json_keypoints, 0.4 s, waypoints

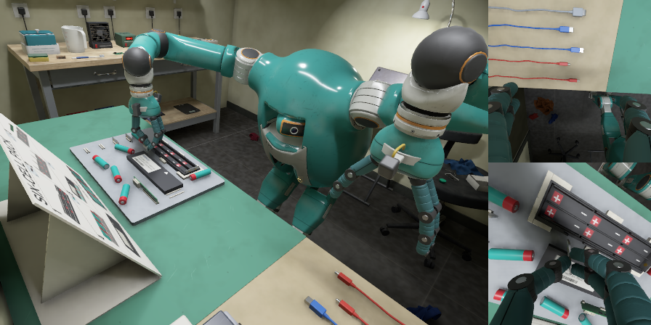R 489 -224 886, -4 6 -100, -53 85 7, 0, tips 0 -7 145, 12 8 146, -12 8 146. L 441 419 1036, 0 0 -100, 0 -100 0, 126, tips 0 75 145, 12 -74 147, -12 -74 147. Base. Camera 855 503 1324, -63 -58 -52, -72 69 10
{"right": {"points": [493.5, -232.0, 1005.3, 494.3, -233.0, 884.9, 483.7, -216.0, 886.4], "thumb": [0.0, -6.7, 145.1], "index": [11.5, 7.8, 146.1], "middle": [-11.5, 7.9, 146.1]}, "left": {"points": [441.3, 418.9, 1156.3, 441.2, 345.8, 1036.3, 441.1, 491.9, 1036.2], "thumb": [0.0, 75.1, 145.4], "index": [11.5, -74.1, 146.5], "middle": [-11.5, -74.1, 146.5]}, "base": [0.0, 0.0, 0.000]}

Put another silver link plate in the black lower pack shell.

{"right": {"points": [446.1, -167.6, 1000.5, 446.1, -168.2, 880.1, 445.0, -148.3, 881.6], "thumb": [0.0, 4.8, 139.4], "index": [11.5, -0.3, 142.6], "middle": [-11.5, 0.2, 142.8]}, "left": {"points": [441.3, 418.8, 1156.6, 441.4, 345.7, 1036.7, 441.3, 491.8, 1036.6]}}
